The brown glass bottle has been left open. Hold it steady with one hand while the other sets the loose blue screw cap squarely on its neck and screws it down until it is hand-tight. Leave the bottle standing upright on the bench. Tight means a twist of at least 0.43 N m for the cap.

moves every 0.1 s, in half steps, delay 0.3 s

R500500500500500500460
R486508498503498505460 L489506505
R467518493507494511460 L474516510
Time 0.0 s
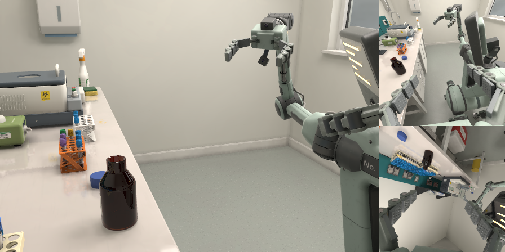C517 R537524463455536418588503453116e588574552 L556529358485540591595482524116e599580280

R445528488514492516500 L453528518500498500500
R427538486523492521500 L438536522500496502500
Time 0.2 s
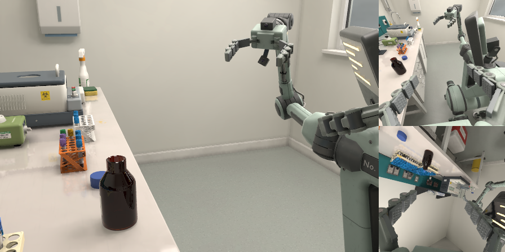C517 R536525463455536418588504453116e588574552 L556529359485540591595482524116e599580280

R409546483535492521464 L426542524499492504500
R398550479546490521500 L416546524499486506500
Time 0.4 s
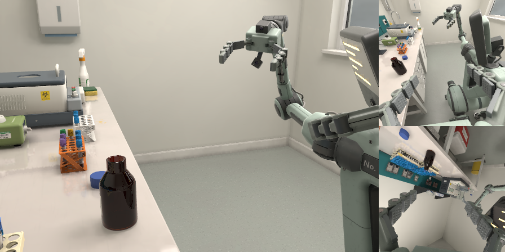C517 R532527462456536418589510456114e587575552 L552532360485540591595482524116e598580280

R392552479552488517500 L410548526499484506500
R390552480552486515500 L408548525499482506500
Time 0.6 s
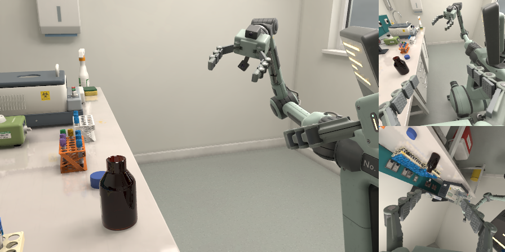C517 R523532460455541421589522461093e584573552 L544536363483540590595483526116e595582281

R390552480552484515500e372490435 L408548525499482508500
R390552478553482514500e388488432 L410548526499482508500
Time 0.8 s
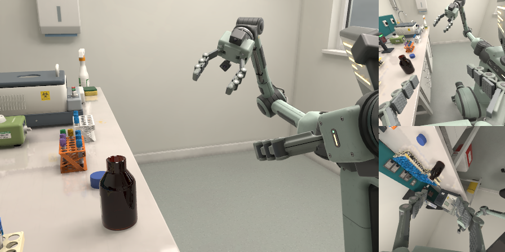C517 R511537458455552427589535471075e571571550 L535541366477540589594485531116e592585283

R392550479551480511500 L410548526501482508500
R394554481551478509500 L410548526501482508500
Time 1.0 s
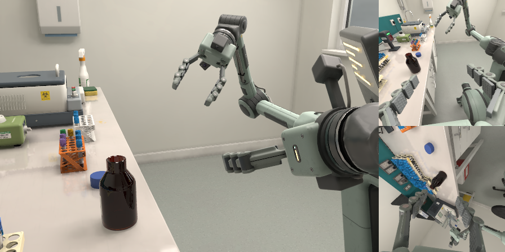C517 R499543456457564436588544485075e555570544 L524547369471539587592487537116e589587285

R396554481551476507500 L411550528499482508500
R400554482552474503500 L413552532499482508500
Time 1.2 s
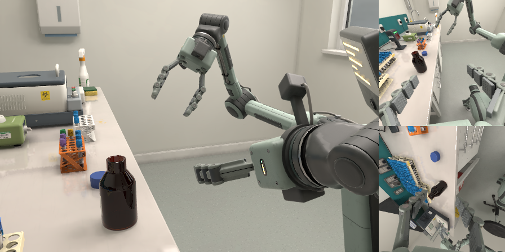C517 R487549454459574446587550501075e542569537 L515552372464539585590490542116e586589286

R406558483550472501500e449468430 L416552537499482508500
R411560485549472499500e464456438 L418552539499482508500
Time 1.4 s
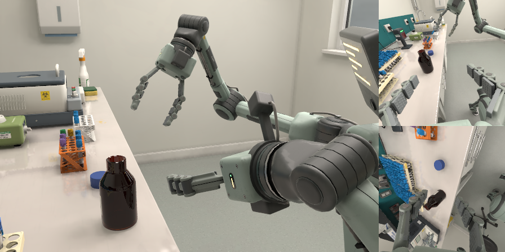C517 R475555452461582458584550519075e532568528 L504558375458538583588492548116e583592289

R424552491545474498500e468462439 L430550541499482508500
R439548491539476497500e475466446 L442546538501482506500
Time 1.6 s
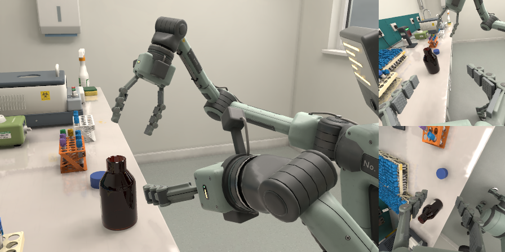C517 R464561449465589470581544538075e524566519 L495564379452537580585495553116e579594291

R454540494527482498500e483478461 L457534532501488504500
R466530495512492500500e489492476 L470526526499494504500
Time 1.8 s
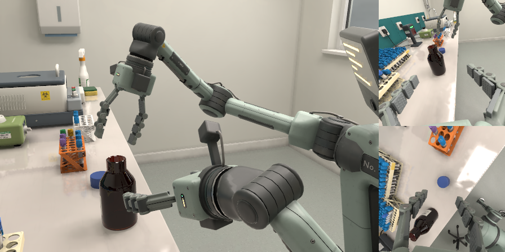C517 R455568448470594484577534554075e520561512 L486569384446536576581498558116e576596295

R478520497504498501500 L484516516
R490508499 L493506505500498500500
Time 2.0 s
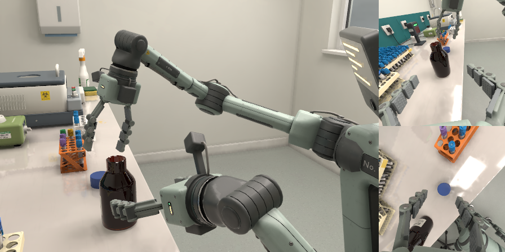C517 R448573447473596494572525565075e517558505 L480574388441535573578499563116e573598297

hold
hold
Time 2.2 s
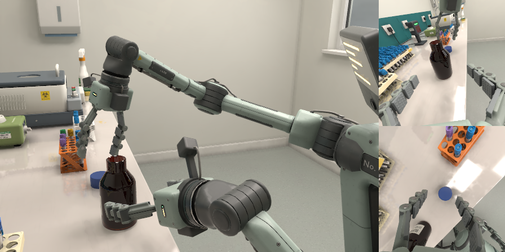C517 R445577447473596496571522567075e515557502 L478577391440534572577500564116e571599300

R500502500500500500500 L500500502500500500483
R502512500501500492500 L488506512
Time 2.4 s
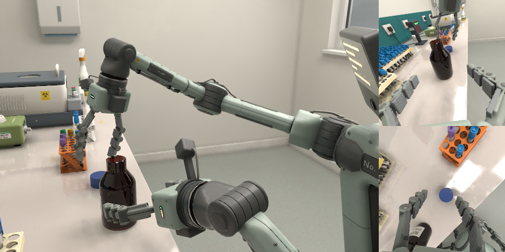C517 R445577446473596497571522567075e515557502 L477577391440534572577500564116e570600300

R502524500502500484500 L476514529
R502536500503500476500e490496474 L464522543
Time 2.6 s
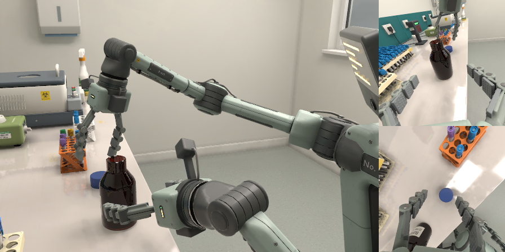C517 R445577446473596496571522567075e515557502 L477577391439534572576500564116e570600300

R504542499504500472500e488490468 L457524548
R502544498504500474500e490490468 L459522549
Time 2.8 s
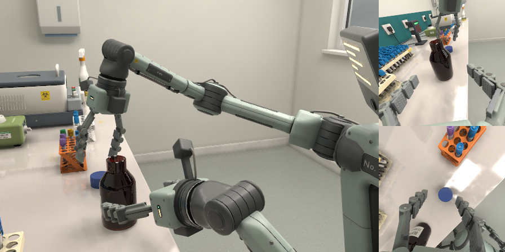C517 R445578447477597497571519567075e515557501 L476578393440534572577500564116e569600301

R502544498503500478500e493494475 L466520542
R502532500502500488500 L473514531
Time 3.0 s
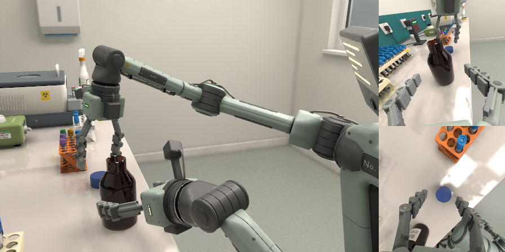C517 R445583446487599498573511568075e513557498 L471581398440535572577500564101e566600305

R502522500501500496500 L483508518
L495504509
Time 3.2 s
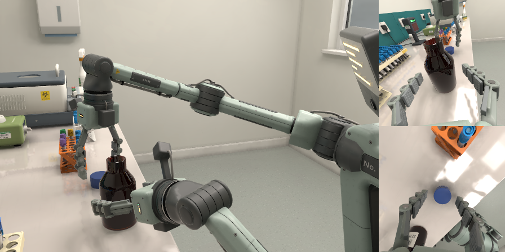C517 R445588446497600500574503568075e512556495 L467583404440535572577500564099e562601309

R500504500 L500502502
hold
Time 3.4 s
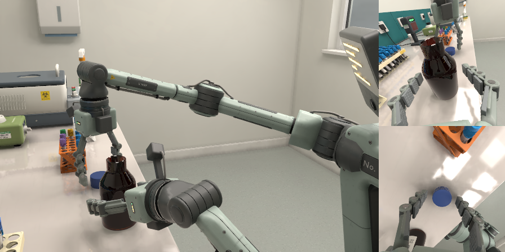C517 R446591446500600500574500568075e512556493 L464584407440534572577500564099e560601313

hold
R500500500500500500460 L498500500500500500460
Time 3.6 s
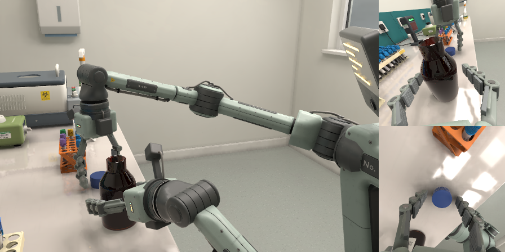C517 R446592446500600500574500568075e512557493 L464585407440534572577500564099e559602314

L500500500500500500460
L500500500500500500460
hold
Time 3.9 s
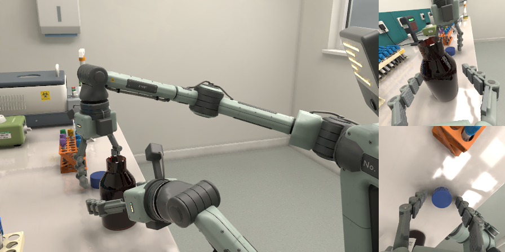C517 R446592446500600500574500568075e512557494 L464585407440534572577500564099e559602314

hold
L500500500500500500462
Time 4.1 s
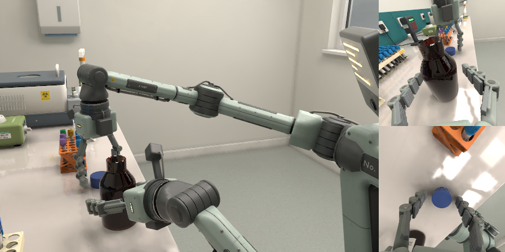C517 R446592446500600500574500568075e512557494 L464585407440534572577500564099e559602314

hold
hold
